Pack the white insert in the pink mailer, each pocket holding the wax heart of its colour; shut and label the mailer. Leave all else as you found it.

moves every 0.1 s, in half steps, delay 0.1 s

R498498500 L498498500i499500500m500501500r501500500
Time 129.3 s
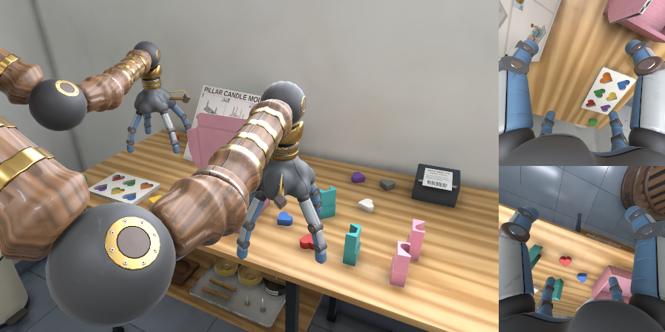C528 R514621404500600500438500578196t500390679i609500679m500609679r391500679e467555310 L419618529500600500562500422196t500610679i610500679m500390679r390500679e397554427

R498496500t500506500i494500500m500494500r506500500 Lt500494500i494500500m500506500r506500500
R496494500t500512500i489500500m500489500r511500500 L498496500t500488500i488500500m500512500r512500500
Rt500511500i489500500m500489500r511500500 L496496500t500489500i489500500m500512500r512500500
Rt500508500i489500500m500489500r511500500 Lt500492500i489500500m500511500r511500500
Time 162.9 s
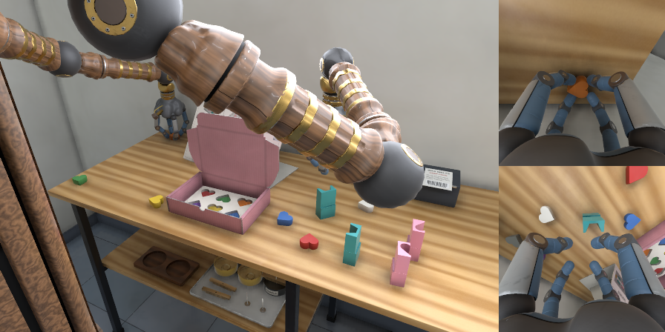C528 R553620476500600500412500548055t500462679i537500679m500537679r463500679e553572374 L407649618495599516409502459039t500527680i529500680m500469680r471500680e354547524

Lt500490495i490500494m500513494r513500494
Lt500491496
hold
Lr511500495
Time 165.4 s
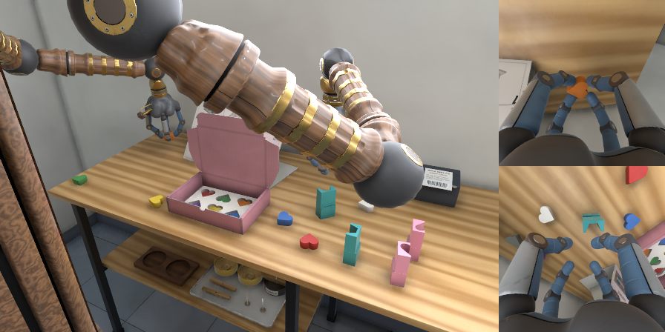C528 R553620476500600500412500548055t500462679i537500679m500537679r463500679e553572374 L410636579499598520401502484036t500526679i528499678m500470679r474500679e320543518

L513482380500542502500
L513484380502544502500
L513486380502542504500e476488494
L517486380502542504500e488484500
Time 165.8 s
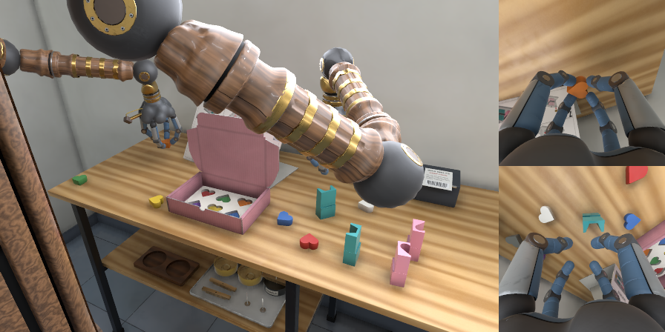C528 R553620476500600500412500548055t500462679i537500679m500537679r463500679e553572374 L413632551504597522402500520036t500526679i528499678m501470679r474500679e311541515

L521488382502542504500e496490502
L523488382504542504500e504490506
L525490382504544504500
L531490384504544504500
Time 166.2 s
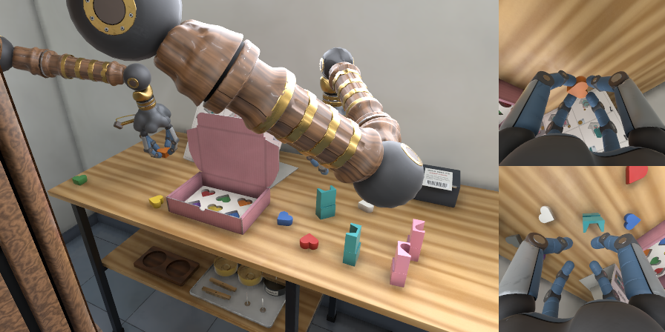C528 R553620476500600500412500548055t500462679i537500679m500537679r463500679e553572374 L419629525509597524414495550036t500526679i528499678m501470679r474500679e311539516

L539492388506542504500
L551492394506542504500
L561494400506544504500
L573496411508544506500
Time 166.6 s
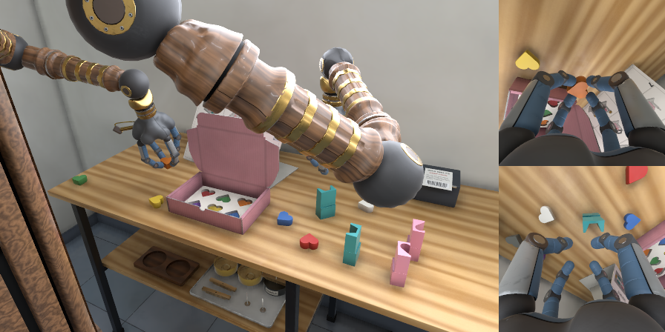C528 R553620476500600500412500548055t500462679i537500679m500537679r463500679e553572374 L431628503514596526435489575036t500526679i528499678m501470679r474500679e324540521

L583498419508542506500
L593500431508540504500t500491496i488501494m499515493r511498495e632502523
L598502441508540504500t500490495i486501493m499516492r513498494
L602504449508534504500m499517492
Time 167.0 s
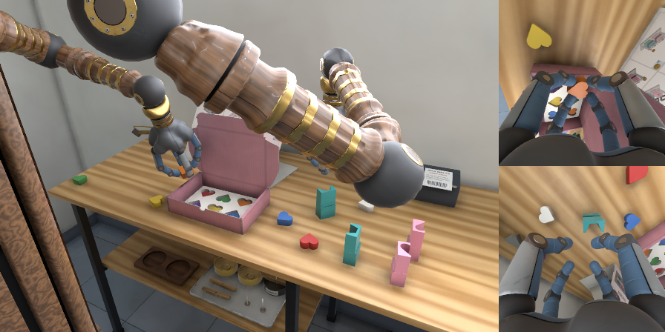C528 R553620476500600500412500548055t500462679i537500679m500537679r463500679e553572375 L453629489518595527461481590036t500526679i528500678m501470679r474500679e352540526

L606506453508526502500
L608508459504518500500
L606508463502512500500
L598508469e600510475
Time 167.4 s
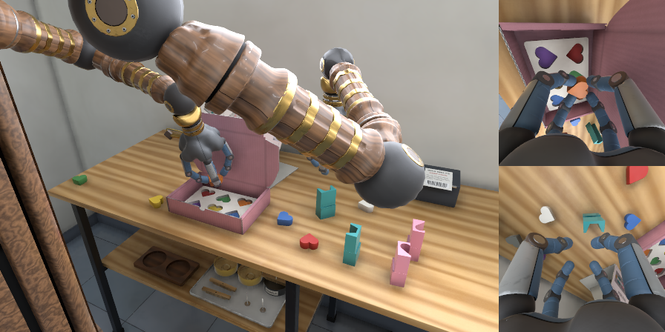C528 R553620476500600500412500548055t500462679i537500679m500537679r463500679e553572374 L474630482519594528472478593036t500526679i528500678m500470679r474500679e379543523

L586508473e584508475
L562504482
L538502490
L516500496
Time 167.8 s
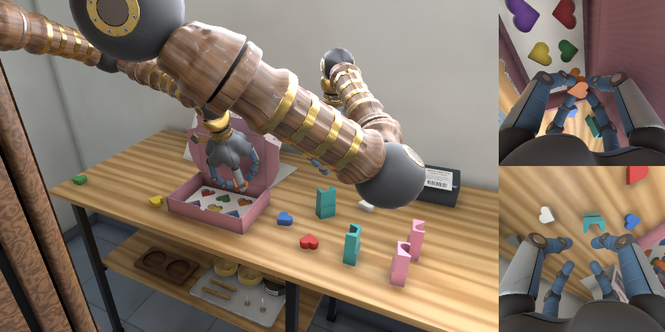C528 R553620476500600500412500548055t500462679i537500679m500537679r463500679e553572374 L489632477519594528472478594036t500526679i528500678m500470679r474500679e394544519

Lt501491496i488500495m500515493r511497495
Lt501493497i490500496m500513494r509497496
L498498500500500498500
L498498500m499514494
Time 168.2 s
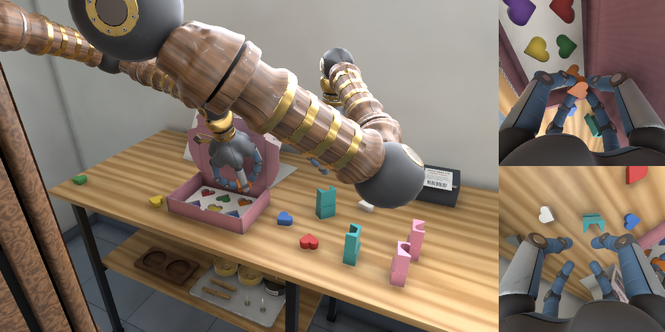C528 R553620476500600500412500548055t500462679i537500679m500537679r463500679e553572374 L490632477520594528472478594036t500526679i528500679m501470679r474499679e394545519

hold
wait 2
L496498502
L496500502
hold
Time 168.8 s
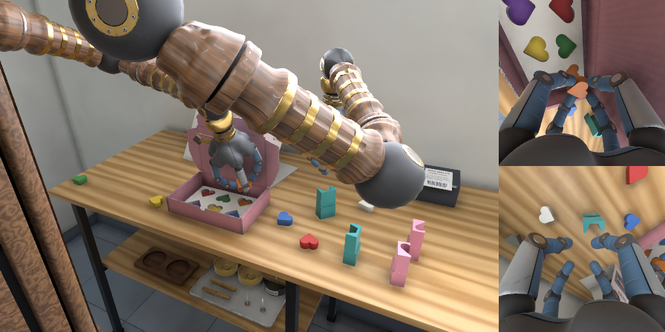C528 R553620476500600500412500548055t500462679i537500679m500537679r463500679e553572374 L490632478520594528472478594036t500526679i528500679m501470679r474499679e394545519

hold
hold
L496504500
L496514500500498500500
L496526502498496500500
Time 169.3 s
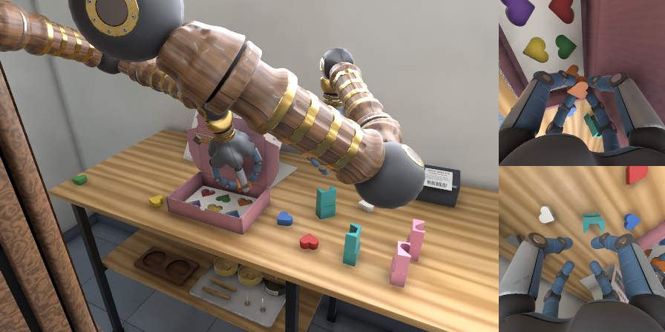C528 R553620476500600500412500548055t500462679i537500679m500537679r463500679e553572374 L489633478520594528472478593036t500526679i528500679m501470679r474499679e393546518

L496534500496496500500
L496536500
L498534500498498498500
L498526500r508498496
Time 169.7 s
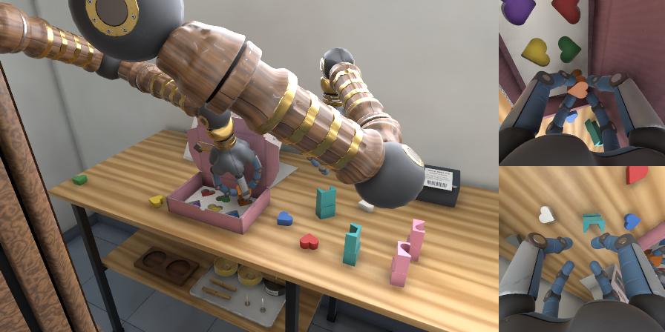C528 R553620476500600500412500548055t500462679i537500679m500537679r463500679e553572374 L489641478519594527470480593036t500526679i528500679m501470679r474499679e392550517

L498518500
L498510498
L496504498
hold
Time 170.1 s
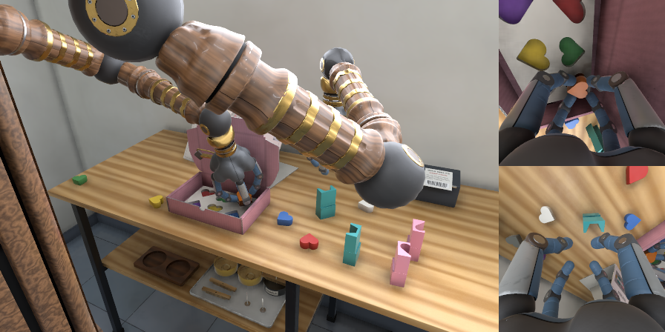C528 R553620476500600500412500548055t500462679i537500679m500537679r463500679e553572374 L489645478520594526469480593036t500526679i528500679m501470679r473499679e392552516

L498500500t501495497i492500496m499511495r506499497
Lt500498499i497500499m500504499r502499499
L498498498t500501500i501500500m500499500r499500500
Lt500501500i501500500m500499500
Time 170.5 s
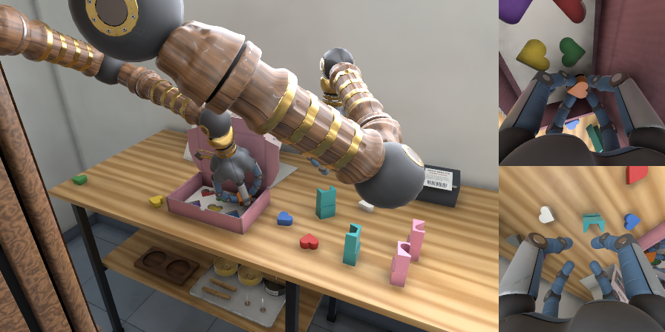C528 R553620476500600500412500548055t500462679i537500679m500537679r463500679e553572374 L489645478520594526469480593038t500527679i529500679m500469680r473500679e392552516

Lt500502500i502500500m500498500r498500500
Lt500502500i502500500m500498500r498500500
Lt500506500i505500500m500496499r495500500
Lt500505500i503500500m500497499
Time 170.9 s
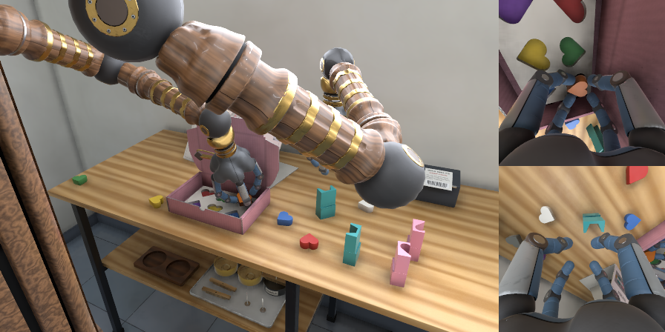C528 R553620476500600500412500548055t500462679i537500679m500537679r463500679e553572374 L489645478520594526469480593044t500530679i532499679m500466679r470500679e392552516

Li501500500m500500499
hold
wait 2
Lt500496499i496501500m500504500r504500500
hold
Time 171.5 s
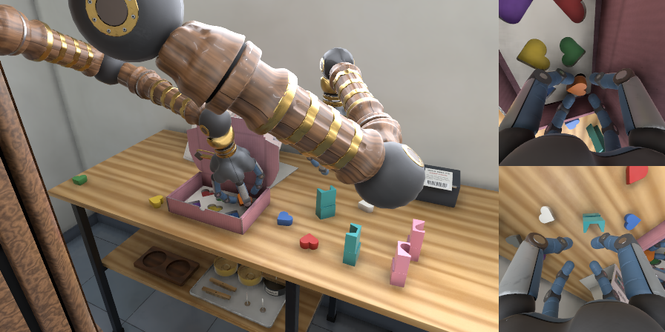C528 R553620476500600500412500548055t500462679i537500679m500537679r463500679e553572374 L489645478520594526469480593044t500532679i532500679m500468679r468500679e392552516

L496500500498500500500t500499500i499500500m499500500r501500500
L496500500496498500500t500497499i496500498m500504498r505500498
L496500498496498500500t500499500i499500500m500502500r501500500
L496500498496498500500t500498499i496500499m500503499r504500499
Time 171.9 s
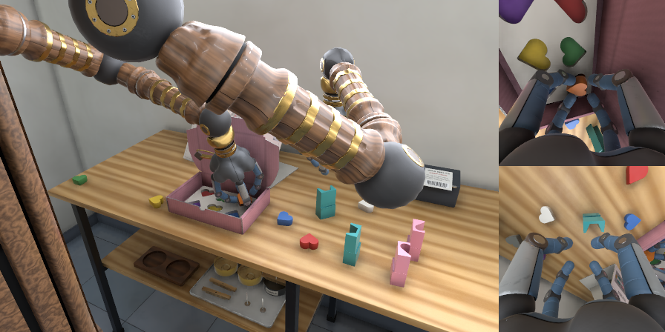C528 R553620476500600500412500548055t500462679i537500679m500537679r463500679e553572374 L489645478519595525468482593039t500529678i529500678m500470678r472500678e391553516

L496500498494498500500t500499499i497500499m500503499r503500499
Lt500498499i497500499r504500499
L498500500498498500500t500499500i498500499r502500499
L498500500498498500500
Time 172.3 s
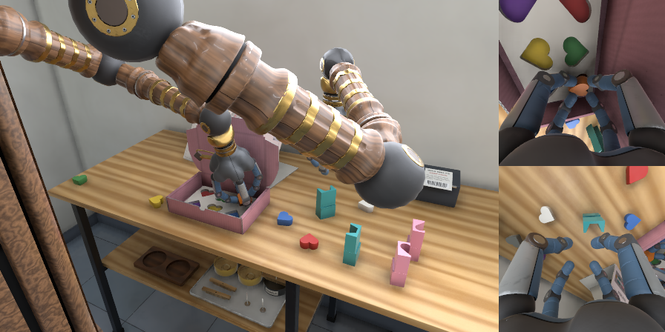C528 R553620476500600500412500548055t500462679i537500679m500537679r463500679e553572374 L489645478519596522467485593036t500528677i526500677m500473677r475500677e390553516

L496500500498500500500
hold
hold
L498498500
hold
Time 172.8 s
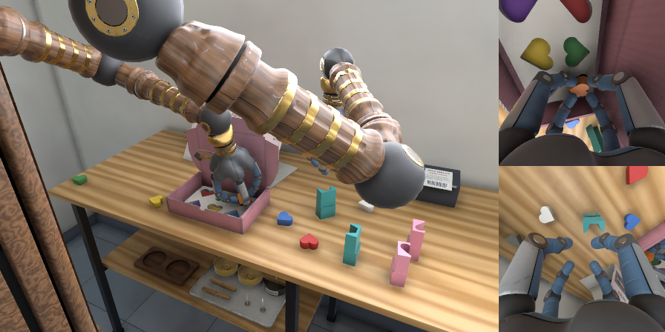C528 R553620476500600500412500548055t500462679i537500679m500537679r463500679e553572374 L489645478519596521467486593036t500528678i526500677m500473677r475500677e389553516

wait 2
Lt500501500i501500500m500499500r499500500
Lt500502500i502500500m500498500r498500500
Lt500503500i503500500m500497500r497500500
hold
Lt500502501i504500501m500498501r496500501
Lt500502500i504500501m500498501r495500501
Lt500502500m500497501r496500501
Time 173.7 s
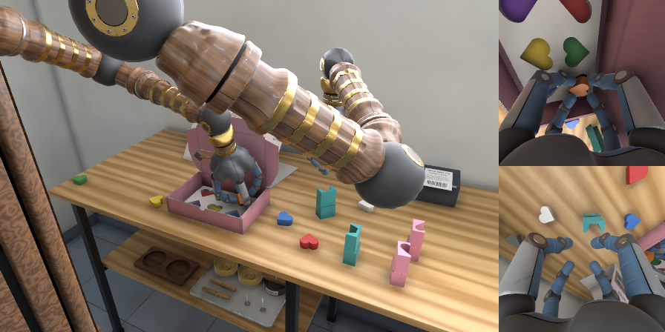C528 R553620476500600500412500548055t500462679i537500679m500537679r463500679e553572374 L489645478519596521467486593042t500531678i530500678m500470677r471500678e389553516

Lt500501500i502500501m500498501r497500501
Lt500501501
Lt500499501i499500501m500501501r501500501
Lt500499500i498500500m500501500r502500500
Lt500497498i495500498m500505498r505500498
L498498498502500500500t500499500i499500500m500501500r501500500
L498498496t500498500i496500499m500504499r504500499
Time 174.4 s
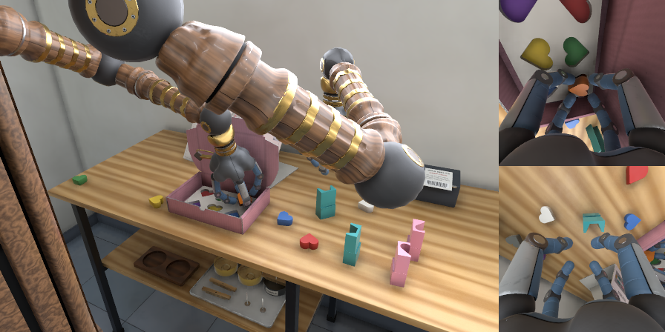C528 R553620476500600500412500548055t500462679i537500679m500537679r463500679e553572374 L489645478519596521467486593041t500531678i530500678m500470678r470500678e390553516

L498500496504498500500t500498500
L500500496t500499501i500500501m500500501r500500501
L500498496504500502500t500499500i499500500m500501500r501500500
Lt500498499i498500499m500502499r502500499e514492498
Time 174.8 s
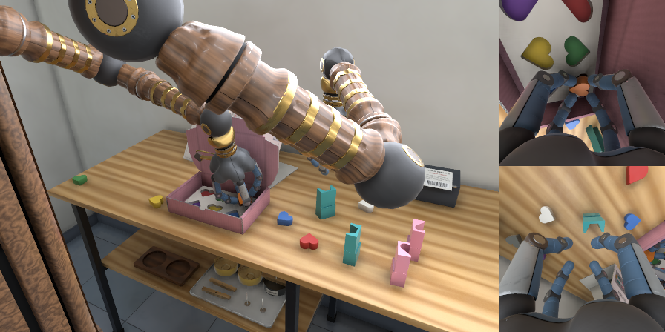C528 R553620476500600500412500548055t500462679i537500679m500537679r463500679e553572374 L489645477518595524467483593039t500530679i528500678m500471678r472500678e392553515

L498498498502498500500t500497499i496500499m500504499r504500499
L498500498502498500500m500503499
hold
hold
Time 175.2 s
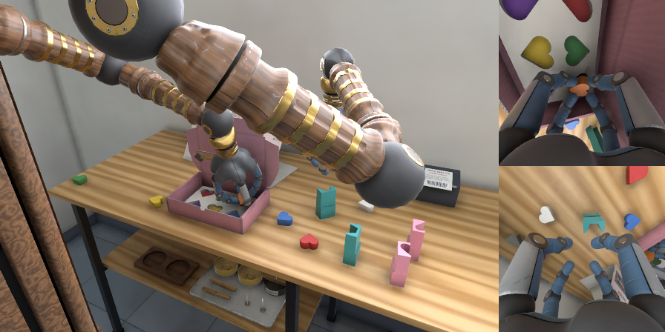C528 R553620476500600500412500548055t500462679i537500679m500537679r463500679e553572374 L489645477517595526466481592035t500528678i526500678m500474678r474500678e393553515

L498500500t500499500i500499500m501500500r500499500
Li501500500r499500500
Lm501499501
Lt500500499
Lt500500499m500499500
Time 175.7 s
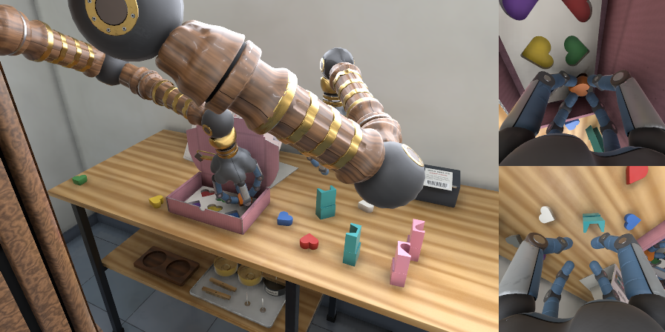C528 R553620476500600500412500548055t500462679i537500679m500537679r463500679e553572374 L489645477517595525466481592036t500528678i527500678m500473678r474500678e393553515

Lt500501500
Lt500501501i501500500r499500500
Lt500502500i502500500m500497500r498500500
Lt500503500i503500500m500496500r497500500
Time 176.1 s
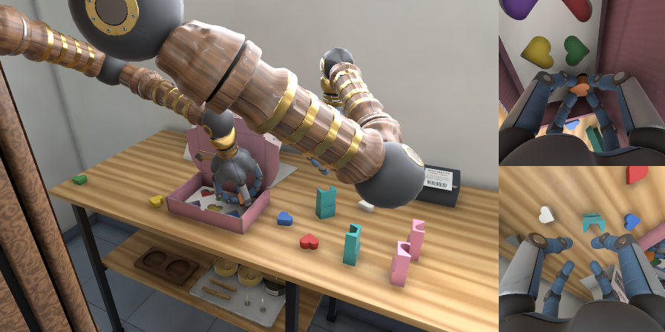C528 R553620476500600500412500548055t500462679i537500679m500537679r463500679e553572374 L489646477517595525466481592039t500530678i528500678m500472677r473500678e393553515

Lt500503500i503500500m500496500r497500500
Li504500500r496500500
Li503500501m500498501r497500501
Li503500501r497500501
hold
Lm500499500
Lm500499500
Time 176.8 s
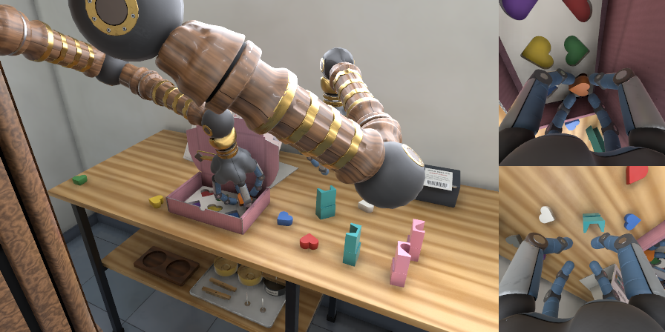C528 R553620476500600500412500548055t500462679i537500679m500537679r463500679e553572374 L489646477517595525466481592046t500533679i533500679m500467678r467500679e393553515

hold
L498494500
L498490500
L498486498498500500500
L498486498496500502500t500498500i497500500m500501500r502500500
L496486498492500506500t500492500i492500500m500507500r508500500
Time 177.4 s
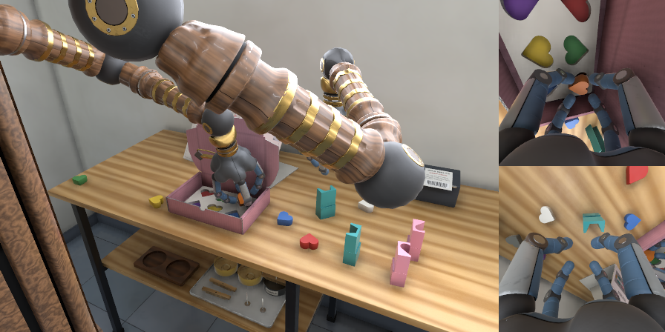C528 R553620476500600500412500548055t500462679i537500679m500537679r463500679e553572374 L489643477517596524466483592046t500532679i532500679m500467678r468500679e393552516

L498488498490500510500t500488500i488500500m500511500r512500500
L498488498488500510500t500488500i488500500m500511500r512500500
L498488498488500508500t500495500i494500500m500511500r505500500
L498488498490500508500t500496500i494500500m500505500r506500500
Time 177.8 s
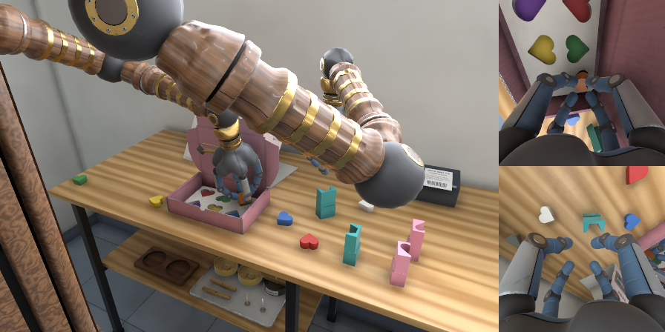C528 R553620476500600500412500548055t500462679i537500679m500537679r463500679e553572374 L489641476510598516467488594021t500519679i520500679m500479679r479500679e394550516

L500490498492500508500m500505500
L498494498494500504500t500496499i494500498m500503498r505500498
Lt500499500i499500499m500502500r502500499
L496500500500500500500
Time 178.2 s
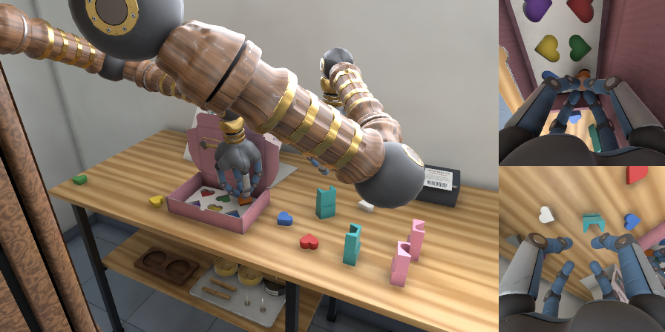C528 R553620476500600500412500548055t500462679i537500679m500537679r463500679e553572374 L489640476507599511468491594013t500516678i515500678m500483678r484500678e394550516

Lr499500501
L498502498
L498504498
L498506498
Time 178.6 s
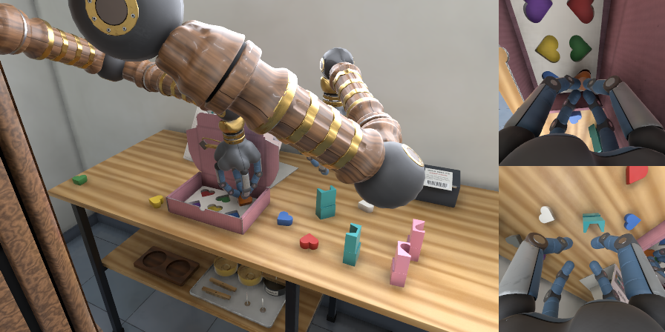C528 R553620476500600500412500548055t500462679i537500679m500537679r463500679e553572374 L489641476506599512468491594014t500517679i517500679m500483679r483500679e394550516

L496506498
L494506498
L494506500
L494506498
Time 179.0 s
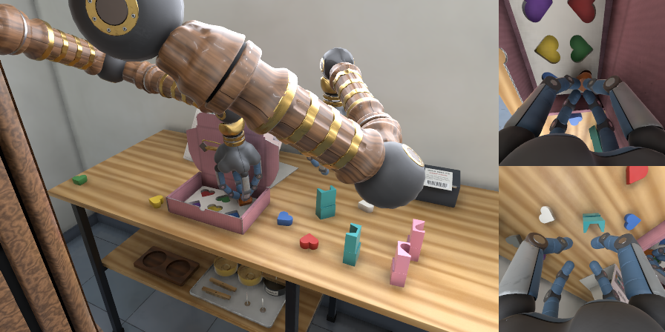C528 R553620476500600500412500548055t500462679i537500679m500537679r463500679e553572374 L489642476506599512468491594014t500517679i517500679m500483679r483500679e394551516

L492506498
L494504496
L496502496
L496502496
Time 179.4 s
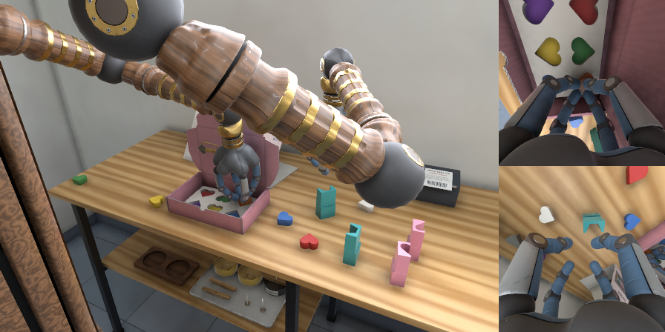C528 R553620476500600500412500548055t500462679i537500679m500537679r463500679e553572374 L488643475506599512468491594014t500517679i517500679m500483679r483500679e394552515

L496500496
hold
hold
hold
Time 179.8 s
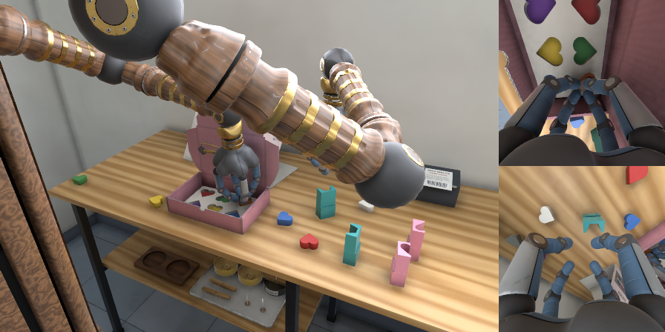C528 R553620476500600500412500548055t500462679i537500679m500537679r463500679e553572374 L488644475506599512468491594014t500517679i517500679m500483679r483500679e394552515

L496488498e504490504
L494478498
L482466500
L464460504t500503500i503500500m500497500r497500500
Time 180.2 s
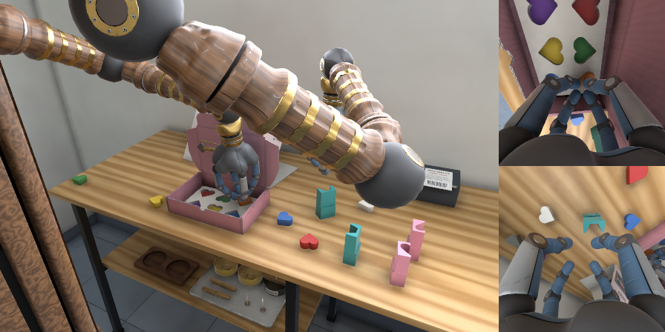C528 R553620476500600500412500548055t500462679i537500679m500537679r463500679e553572374 L486640475507599512468491594014t500517679i517500679m500483679r483500679e393550517

L440462512500502502500t500509500i508500500m500492500r492500500
L418470519498506502500t500513500i514500500m500486500r487500500
L400480529498510502500t500516500i517500500m500483500r483500500e408474531
L390486535498512504500t500513500i514500500m500486500r486500500e398468531
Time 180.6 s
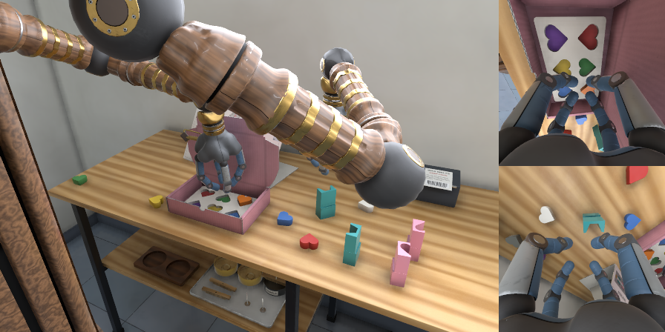C528 R553620476500600500412500548055t500462679i537500679m500537679r463500679e553572374 L470633479507599511472491595040t500530679i529500678m500471678r471500679e377545523

L386490535498516504500i509500501e394466525
L388490537498518504500t500503500
L388492539498518506500
L388494539496518506500
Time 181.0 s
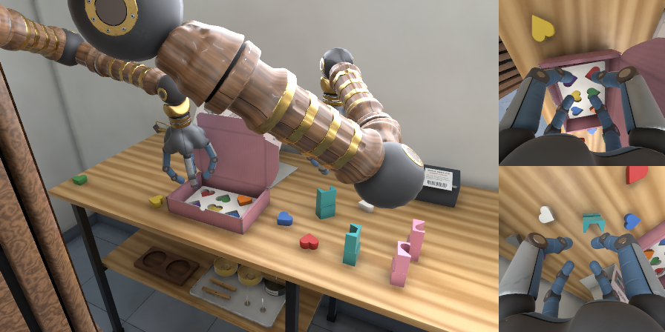C528 R553620476500600500412500548055t500462679i537500679m500537679r463500679e553572374 L443631488505600509486492599056t500538679i538500679m500463679r463500679e352537527

L388496541496520506500
L388500541498520504500
L388502541498518504500e394444487
L390502541496518504500
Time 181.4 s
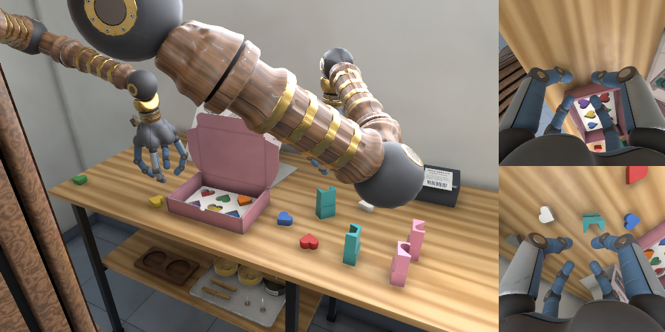C528 R553620476500600500412500548055t500462679i537500679m500537679r463500679e553572374 L421631496504600506499494600056t500538679i538500679m500463679r462500679e326526525

L390502541496518504500
L390504539498518504500
L390504539498518504500
L390504539498518504500
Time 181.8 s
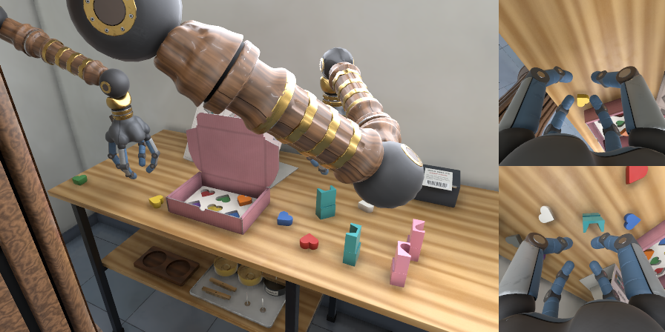C528 R553620476500600500412500548055t500462679i537500679m500537679r463500679e553572374 L394632505502600503515497599056t500538679i538500679m500463679r462500679e304513518

L390504539496518504500
L390504539496518504500
L390504539498518502500
L390504539498516502500
